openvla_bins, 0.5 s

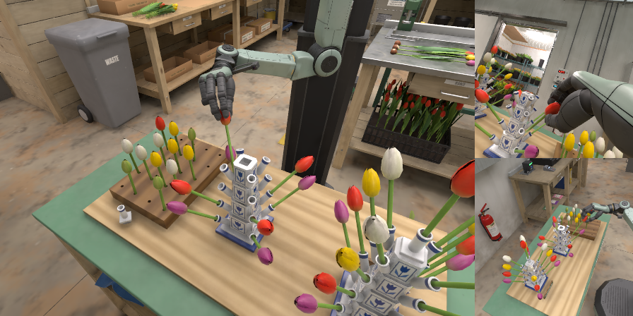R -35 -116 695, 11 98 -15, -33 -11 -94, 20, tips 20 36 149, 31 77 150, 9 75 150, -14 50 71. Camera 1431, -2 -76 -66

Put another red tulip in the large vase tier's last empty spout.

135 134 126 126 128 131 13 128 128 128 128 128 128 128 128 128 128 128 128
